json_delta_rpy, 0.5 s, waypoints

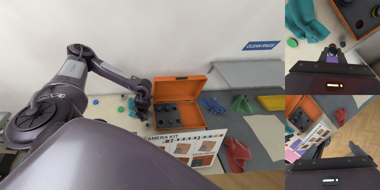R 380 -343 537, 0 0 -100, 0 -100 0, 110. L 330 170 120, 0 0 -100, -17 -99 0, 31. Base. Head 32 54. Camera 116 38 734, 49 30 -81, 52 -85 0

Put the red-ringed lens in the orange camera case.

{"right": {"position": {"x": 0.0, "y": -1.7, "z": -0.5}, "rotation": {"roll": 0.0, "pitch": -0.1, "yaw": 0.0}}, "left": {"position": {"x": 68.2, "y": -116.2, "z": -11.5}, "rotation": {"roll": 0.0, "pitch": -0.1, "yaw": 0.0}, "grip": 0.18}, "base": {"forward": 0.2, "left": 0.0, "turn_left": 0.0}, "head": {"pan": -0.1, "tilt": 0.0}}
